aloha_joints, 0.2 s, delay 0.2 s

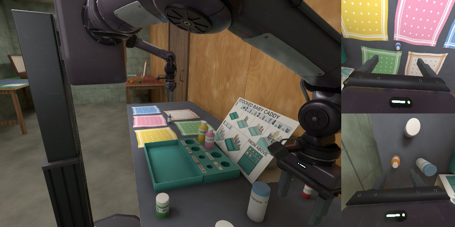R joints 85 84 -106 82 -68 3 99, 389 -557 185, 0 1 -100, 18 98 1, 64. L joints 95 53 -118 74 -67 9 102, 531 399 203, 0 0 -100, 19 98 0, 110. Torso joints 863. Base. Camera 2 -699 493, 42 85 -32, 90 -44 1
[1.658, 0.926, -2.060, 1.295, -1.175, 0.164, 1.773, 1.00, 1.479, 1.467, -1.855, 1.427, -1.194, 0.049, 1.723, 0.58, 0.863, 0.000, 0.000, 0.000]

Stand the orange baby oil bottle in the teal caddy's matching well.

[1.658, 0.926, -2.060, 1.296, -1.174, 0.163, 1.774, 1.00, 1.360, 1.345, -2.010, 1.278, -0.931, 0.131, 1.737, 0.58, 0.863, 0.000, 0.000, 0.000]
